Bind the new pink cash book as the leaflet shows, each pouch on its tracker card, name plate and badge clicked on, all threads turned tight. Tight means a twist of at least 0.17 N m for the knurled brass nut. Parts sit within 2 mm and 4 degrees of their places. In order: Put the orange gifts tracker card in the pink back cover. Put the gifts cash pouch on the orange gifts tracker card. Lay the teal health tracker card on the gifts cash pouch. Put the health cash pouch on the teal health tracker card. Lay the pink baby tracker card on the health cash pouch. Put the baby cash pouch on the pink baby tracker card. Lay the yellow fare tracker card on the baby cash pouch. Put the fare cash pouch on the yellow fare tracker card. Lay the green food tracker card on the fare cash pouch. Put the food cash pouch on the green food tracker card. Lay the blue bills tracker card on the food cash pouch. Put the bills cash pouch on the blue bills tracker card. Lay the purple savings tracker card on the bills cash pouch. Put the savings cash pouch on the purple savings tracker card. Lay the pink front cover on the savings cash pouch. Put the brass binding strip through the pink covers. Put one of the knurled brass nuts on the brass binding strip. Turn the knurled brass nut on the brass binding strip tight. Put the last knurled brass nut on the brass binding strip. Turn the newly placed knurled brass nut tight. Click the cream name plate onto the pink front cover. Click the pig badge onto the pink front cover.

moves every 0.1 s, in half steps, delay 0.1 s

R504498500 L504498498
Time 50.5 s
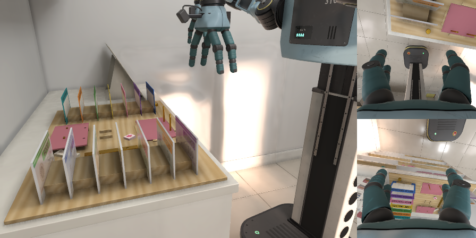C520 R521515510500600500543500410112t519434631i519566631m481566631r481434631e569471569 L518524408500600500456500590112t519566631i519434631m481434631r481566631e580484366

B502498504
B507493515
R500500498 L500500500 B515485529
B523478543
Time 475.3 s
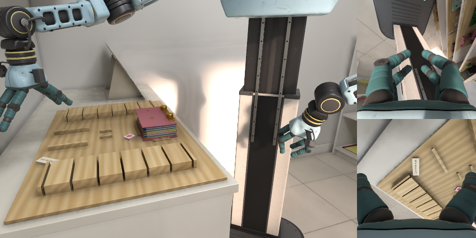C520 R408553396500600502537498593112t519406613i519593614m481594613r481406613e452485457 L587598435480588542406471516019t519518631i519482631m481482631r481518631e652504380

hold
R503508502e502512497 L502510501e500510500
R503522502e502528497 L502524501e500524500
R503542502e502542497 L502544501e497542501
R502558501e501552494 L502560501e495552501
R502560501e501554494 L502562501e496556500
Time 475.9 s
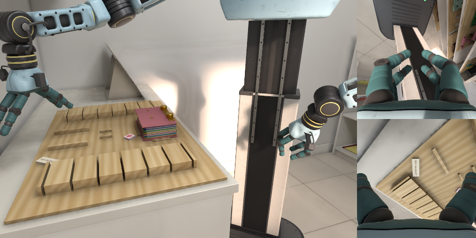C520 R408558397500600502537498593112t519406613i519593614m481594613r481406613e452491457 L587602435480588542406471516019t519518631i519482631m481482631r481518631e651510380

R502556501e500556496 L502558501e497556501
R503552502e501556498 L502554501e500554500
R503550502e501554498 L502550501e501552498
R504546500e498552499 L502546501e501550498
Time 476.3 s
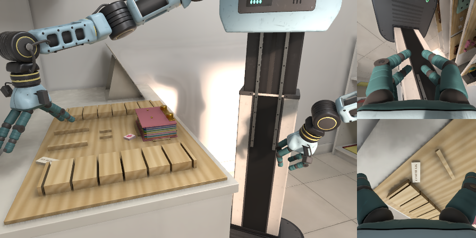C520 R408567396500600502537498593112t519406613i519593614m481594613r481406613e452498457 L587611435480588542406471516019t519518631i519482631m481482631r481518631e651517380

R503532499e497544501 L502534501e505544496
hold
R502504501
hold
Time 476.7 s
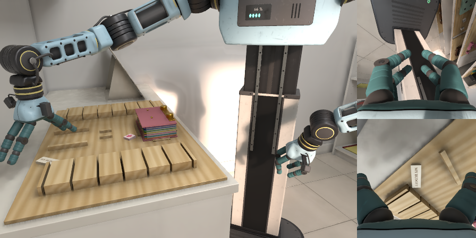C520 R408573396500600502537498593112t519406613i519593614m481594613r481406613e452505457 L587617435480588542406471516019t519518631i519482631m481482631r481518631e652524380

L502502501
hold
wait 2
Rt500502502i500499501m500497502r500502502
Rt500510508i500491507m500489508r500510508
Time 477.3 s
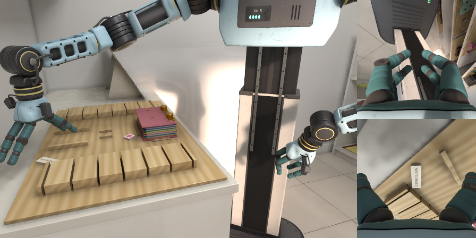C520 R408574396500600502537498593112t519406613i519593614m481594613r481406613e452506457 L587618435480588542406471516019t519518631i519482631m481482631r481518631e652525380

Rt500520514i500481513m500480514r500520514
Rt500525515i500476515m500476515r500525515
Rt500519511i500480512m500480512r500520512
Rr500513506
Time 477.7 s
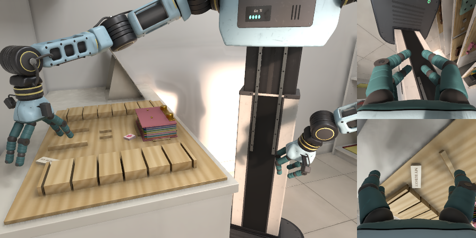C520 R408574396500600502537498593112t519430629i519572628m481572628r481428628e452506457 L587618435480588542406471516019t519518631i519482631m481482631r481518631e652525380

Rm500494503
hold
Rt500504500i500495500m500495500r500504500
Rt500512500i500487500m500487500r500512500
R502500501r500512500
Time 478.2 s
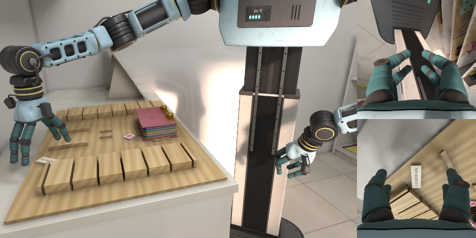C520 R408574396500600502537498593112t519436631i519564631m481564631r481436631e452506457 L587618435480588542406471516019t519518631i519482631m481482631r481518631e652525380

Rt500511500i500489500m500489500r500512500
Rt500511500i500490500m500489500r500511500
Rt500511498i500489499m500489498r500512497
Rt500511493i500489495m500489494r500512492
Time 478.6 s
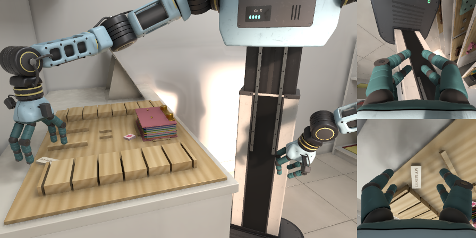C520 R408574396500600502537498593087t519449631i519552632m481552631r481449631e452506457 L587618435480588542406471516019t519518631i519482631m481482631r481518631e652525380

Rt500513486i500489489m500488487r500514486
Rt500515483i500484482m500484483r500516483
Rt500513486i500486484m500486485r500513486
Rt500509491i500489488m500489489r500510490
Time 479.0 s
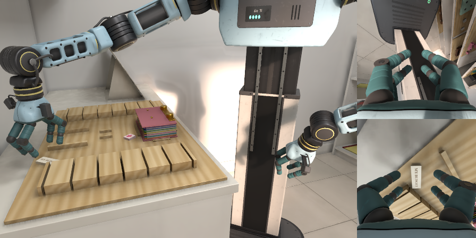C520 R408574396500600502537498593055t519466619i519537623m481536621r481465620e452506457 L587618435480588542406471516019t519518631i519482631m481482631r481518631e652525380

Rt500503496i500493492m500496495r500503496
Rt500502497i500497497m500498497r500502497
Rt500499500i500501500m500501500r500499500
Rt500505498i500494498m500493497r500507497
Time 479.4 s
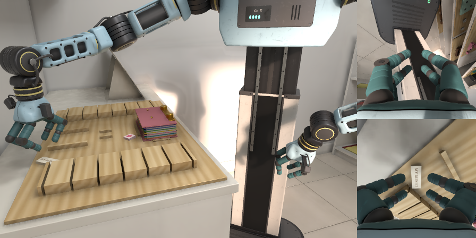C520 R408574396500600502537498593035t519475610i519526610m481526611r481474610e452506457 L587618435480588542406471516019t519518631i519482631m481482631r481518631e652525380

Rt500501500i500499499m500499499r500501499
Rt500505498i500493497m500493497r500507497
Rt500498500i500501500m500501500r500498500
hold
R503500502
R503502502
R503504502i500501500m500501500
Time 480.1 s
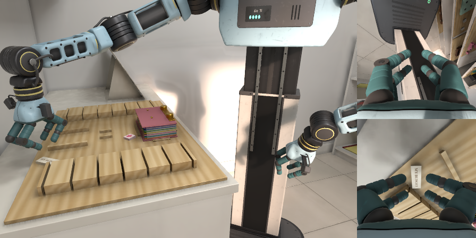C520 R408574396500600502537498593032t519475609i519524609m481524610r481476609e452506457 L587618435480588542406471516019t519518631i519482631m481482631r481518631e652525380

R502506501
R502508501498500499500
R503510502
R503514502
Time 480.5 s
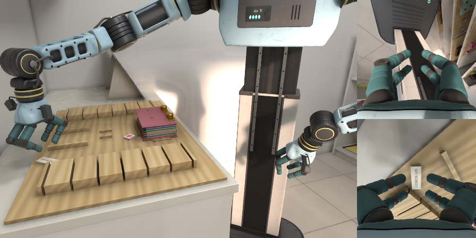C520 R408575396500600501537499593033t519475609i519524609m481525610r481475609e452506457 L587618435480588542406471516019t519518631i519482631m481482631r481518631e652525380

R503516502
R503516502
R503516502499500502500
R502514501
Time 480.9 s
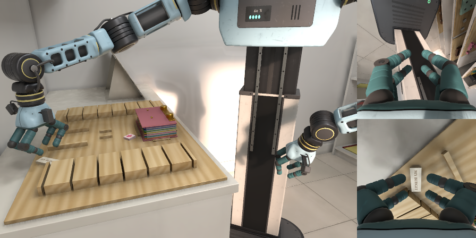C520 R408578397501600501537499593033t519475609i519524609m481525610r481475609e452507456 L587618435480588542406471516019t519518631i519482631m481482631r481518631e652525380

R502514501
R502512501497502501500
R502510501
R503508502
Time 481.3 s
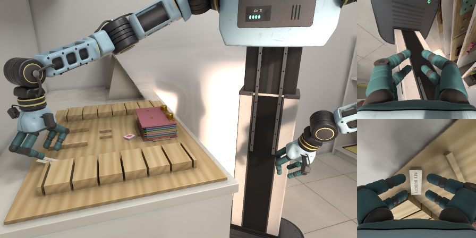C520 R408581397500600500538500593033t519475609i519525609m481525610r481475609e453508456 L587618435480588542406471516019t519518631i519482631m481482631r481518631e652525380

R503506502
R503504502
hold
hold
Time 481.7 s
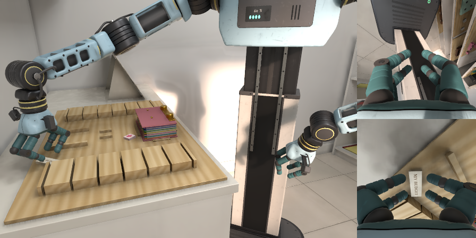C520 R408582397500600500538500592033t519475609i519525609m481525610r481475609e453509456 L587618435480588542406471516019t519518631i519482631m481482631r481518631e652525380

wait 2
R503502499500498500500
R503504499
R503508499
R503510499
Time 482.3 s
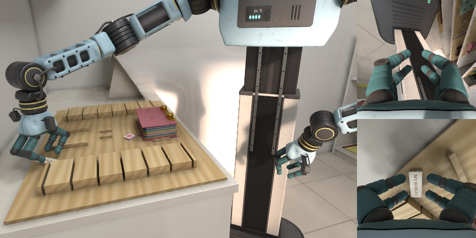C520 R408583397500600500538500593033t519475609i519525609m481525610r481475609e453509456 L587618435480588542406471516019t519518631i519482631m481482631r481518631e652525380

R502510501
R502510501
R502510501
R502510501
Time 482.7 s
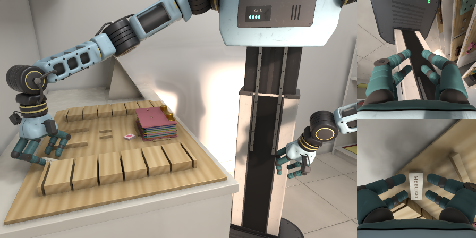C520 R408585396500600500537500593033t519475609i519525609m481525610r481475609e454509454 L587618435480588542406471516019t519518631i519482631m481482631r481518631e652525380

R502510501
R503510499
R502510501
R503510502
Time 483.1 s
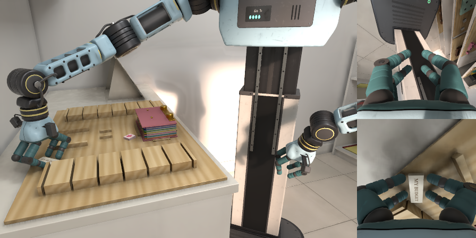C520 R408587396500600500537500593033t519475609i519524609m481525609r481475609e455510453 L587618435480588542406471516019t519518631i519482631m481482631r481518631e652525380

R502498501
hold
Rt500500501i500501501
hold
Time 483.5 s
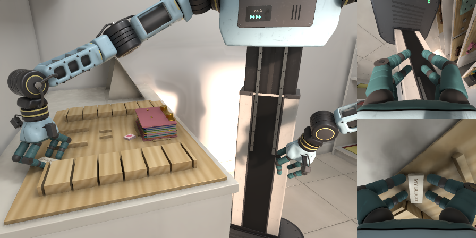C520 R408587396500600500537500593033t519475609i519524609m481524609r481475609e454510453 L587618435480588542406471516019t519518631i519482631m481482631r481518631e652525380

hold
hold
Rt500505500i500495500m500495500r500505500
hold
Rt500505500m500495500r500505500
